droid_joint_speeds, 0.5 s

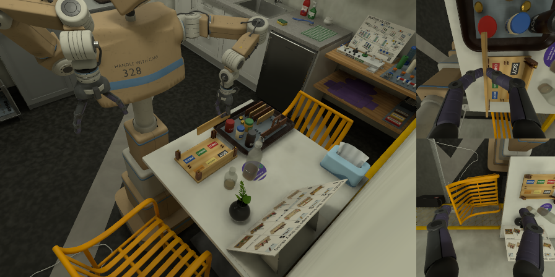R joints 157 28 -132 107 -73 52 65, 337 -278 1406, 0 0 -100, 0 100 0, 126, tips 0 -74 146, 0 74 147. L joints 97 47 -113 128 -72 -4 -8, 280 285 1110, -5 -2 -100, 100 5 -5, 0, tips 0 7 145, 0 -9 146. Torso joints 747. Base. Camera 971 -417 1947, -51 47 -72, 62 78 6

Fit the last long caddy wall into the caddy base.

[0.00, 0.00, 0.00, 0.00, 0.00, 0.00, 0.00, 0.00, 0.000, 0.000, 0.000, 0.000, 0.000, 0.000, -0.18, -0.64, 0.12, -0.18, 0.01, -0.06, 0.47, 1.00, 0.000, 0.000, 0.000, 0.000, 0.000, 0.000, 0.000, 0.000, 0.000, 0.000]
